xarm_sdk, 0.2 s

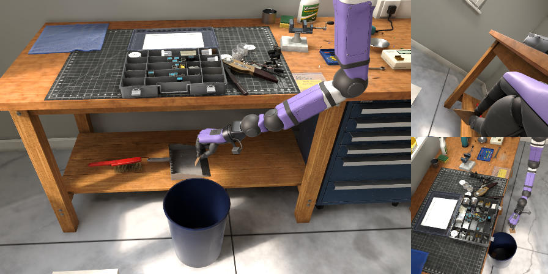R 351 -53 731, 32 -7 -94, 90 -28 33, 0, tips 17 43 122, 17 54 120, 7 33 71, -8 28 64, -17 31 57. Camera 376 884 1594, -4 -77 -64, -100 5 0
arm.set_servo_cartesian([351.4, -53.2, 730.8, 160.8, -1.8, 73.3])
arm.set_gripper_position(0)
arm.move_thumb(16.8, 42.5, 121.9)
arm.move_index(17.3, 53.6, 120.4)
arm.move_middle(6.8, 33.1, 70.6)
arm.move_ring(-8.2, 28.4, 64.2)
arm.move_little(-17.2, 30.6, 56.6)

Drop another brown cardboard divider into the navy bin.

arm.set_servo_cartesian([349.2, -60.8, 674.7, 165.8, -2.7, 68.5])
arm.move_thumb(21.6, 58.7, 114.6)
arm.move_index(19.1, 42.6, 116.4)
arm.move_middle(6.9, 33.0, 70.0)
arm.move_ring(-8.7, 28.6, 62.3)
arm.move_little(-16.4, 30.7, 57.5)
